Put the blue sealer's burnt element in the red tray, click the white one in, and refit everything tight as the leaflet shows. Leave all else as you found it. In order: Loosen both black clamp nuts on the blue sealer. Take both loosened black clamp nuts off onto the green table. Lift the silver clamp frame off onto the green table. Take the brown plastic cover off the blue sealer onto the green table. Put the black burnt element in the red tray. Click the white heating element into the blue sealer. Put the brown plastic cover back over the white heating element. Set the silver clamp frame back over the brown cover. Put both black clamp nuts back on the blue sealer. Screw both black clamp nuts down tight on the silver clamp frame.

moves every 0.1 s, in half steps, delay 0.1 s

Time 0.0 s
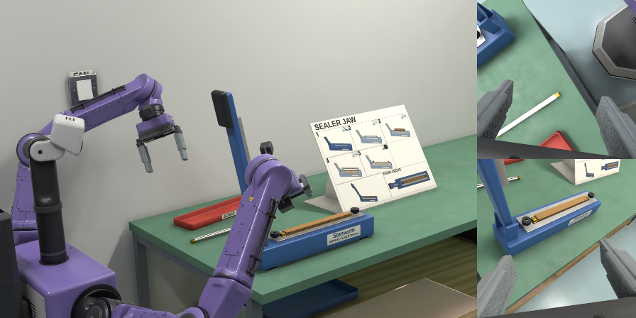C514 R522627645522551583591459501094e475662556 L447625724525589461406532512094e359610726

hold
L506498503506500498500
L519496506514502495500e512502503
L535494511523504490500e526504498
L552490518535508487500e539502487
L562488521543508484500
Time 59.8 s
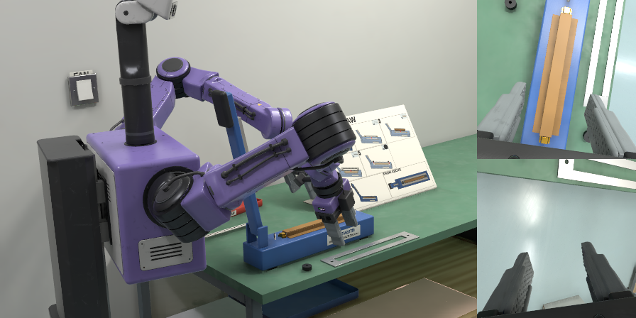C514 R556650648530591529555459572056e534568555 L538643706534591523557500418039e455568739

L532586521
L534594525e542546502
L530582522500500500500e536544503
L521562516
L515544511
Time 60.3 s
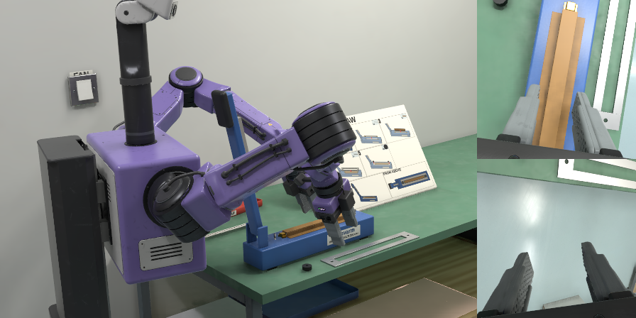C514 R556651648530591529555459572056e534568555 L545660710533592523558500418038e463576739

L508528505
L504514504
hold
hold
L500500500
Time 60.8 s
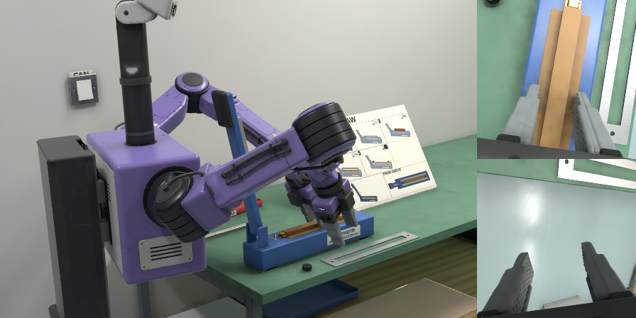C514 R556651648530591529555459572056e534568555 L546665711533591523558500418038e464578739

hold
L500500500500500500477
hold
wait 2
L500494500
L500482500
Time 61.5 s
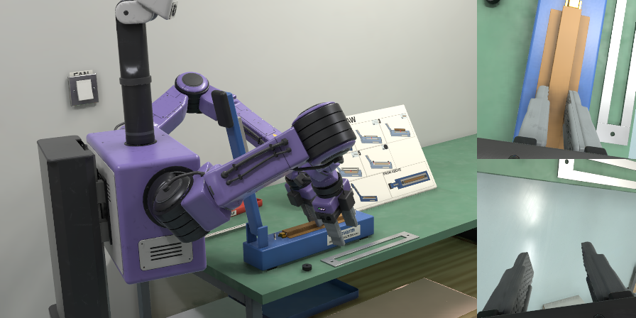C514 R556651648530591529555459572056e534568555 L546665711533591523558500418020e464578739

L500470500
L496464502
L481466518
L459468544e439498533
L437490565e416516547
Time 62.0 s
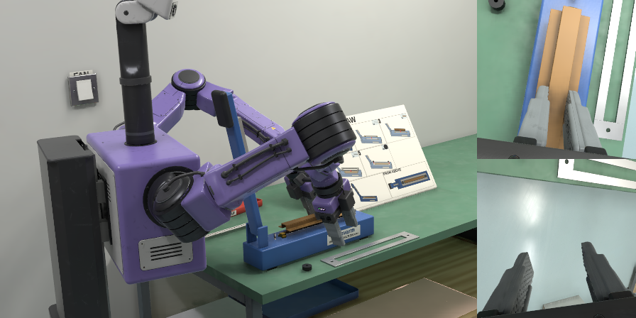C514 R556651648530591529555459572056e534568555 L545659713533591523557500418020e459575741

L422520581e406534552
L420556581e412548548
L426582570e425556540
L440592553
L457584534
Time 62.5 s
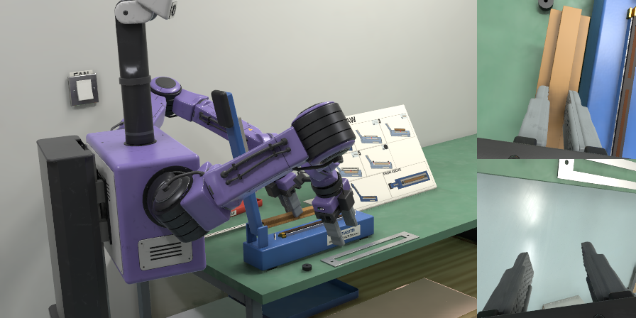C514 R556650649530591529555459572056e534568555 L529667729533591523558500418020e441585751

L473568518
L487550507
L494532502
hold
hold
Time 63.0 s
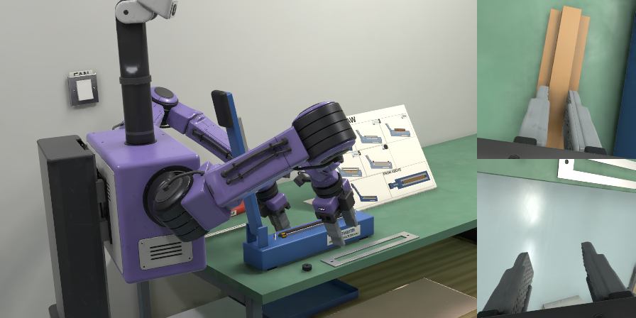C514 R556651648530591529555459572056e534568555 L525680733533591523558500418020e441589752

L500500500
hold
hold
L500500500500500500536
hold
hold
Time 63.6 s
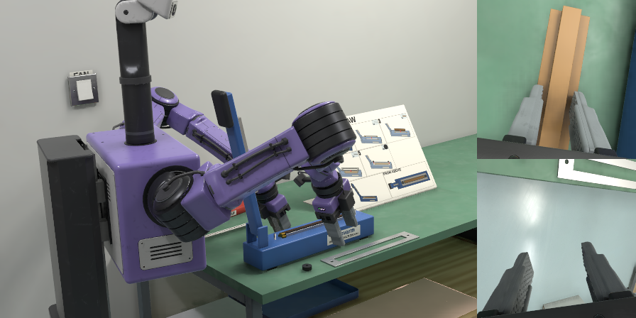C514 R556651648530591529555459572056e534568555 L525680733533591523558500418057e441589752

hold
L498496498
L496486496
L493474493
L491460487
L492442475e480486500
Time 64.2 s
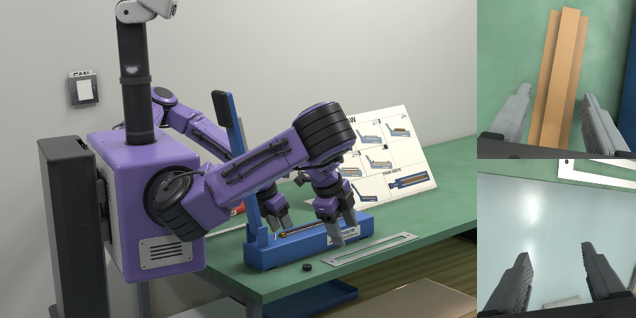C514 R556651648530591529555459572056e534568555 L524677732533591523558500418056e439587753

L503422462
L516410449
L529404437
L539406433
L544408430e553440463
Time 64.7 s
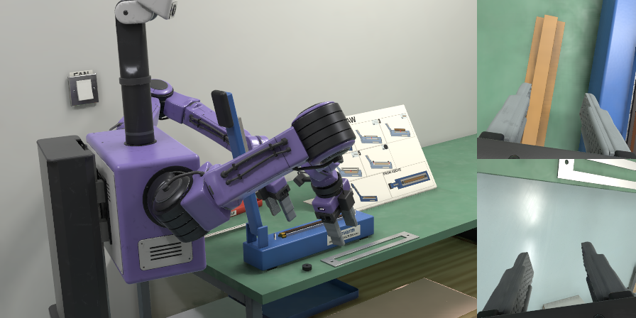C514 R556651648530591529555459572056e534568555 L526660722534591523558500418056e442578749

L546408430e553442459
L544410430e550446456
L539418439e541450458
L530434449e529462465
L519456466
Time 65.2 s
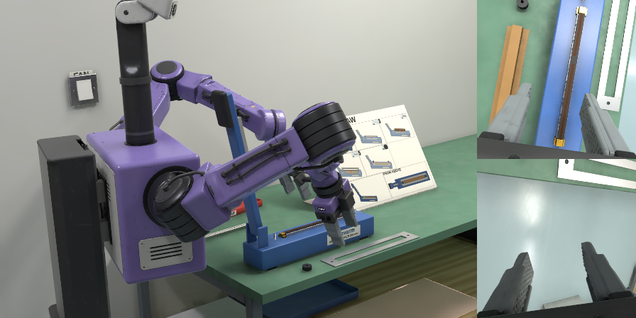C514 R556651648530591529555459572056e534568555 L535641708533591524558500418056e451567740

hold
L504492496
hold
hold
hold
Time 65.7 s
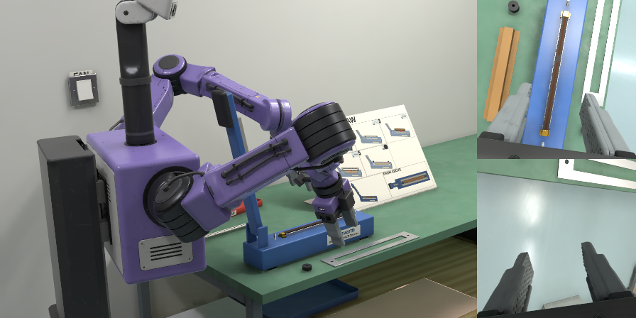C514 R556651649530591529555459572056e534568555 L537637705533591523558500418056e453565739

L506518503500500500474
L513538511
L524566518
L532584523
L534596525e541546507
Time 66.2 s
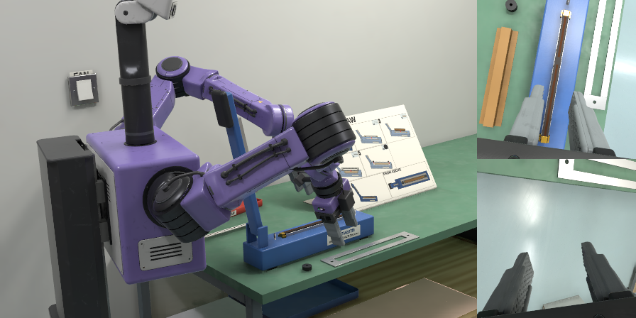C514 R556651648530591529555459572056e534568555 L540644706533591523558500418030e457569739

L534594525
L528576520
L519556516
L513538511
L509528507
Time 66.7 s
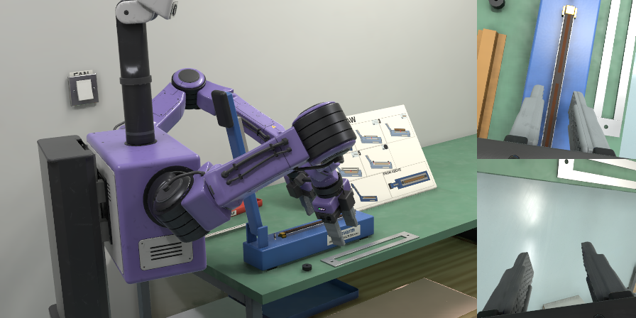C514 R556651648530591529555459572056e534568555 L546661711533592523558500418030e464576739

L506516503
hold
hold
L500500500
hold
L500500500500500500470
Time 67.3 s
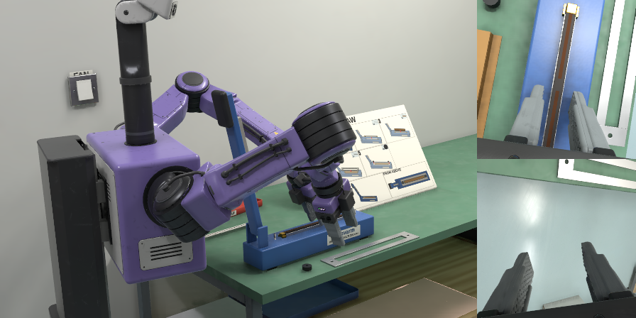C514 R556651648530591529555459572056e534568555 L547664712533591523558500418030e465577739

hold
hold
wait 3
L500490500
L498478500
L494468500
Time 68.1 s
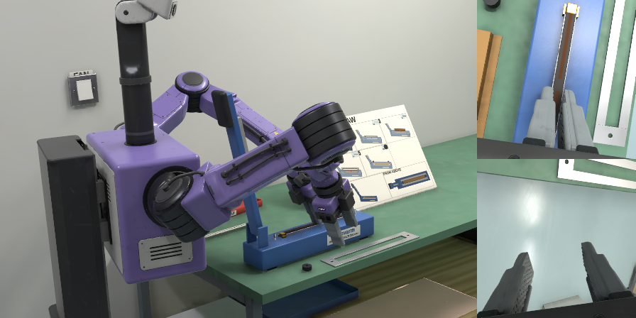C514 R556651648530591529555459572056e534568555 L547663712533591523558500418011e464577739

L480468504500496500500e477490510
L451478518500492500500
L423490535500488500500
L400500553500488500500
L391506563500488502500e388522550
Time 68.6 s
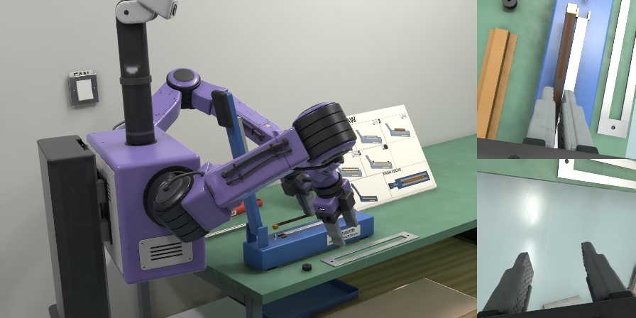C514 R556651648530591529555459572056e534568555 L538658715533591525561500421011e453575744

L389510569500490502500
L392512573500492502500
L394512577500494502500
L396512581500494502500
L399510585
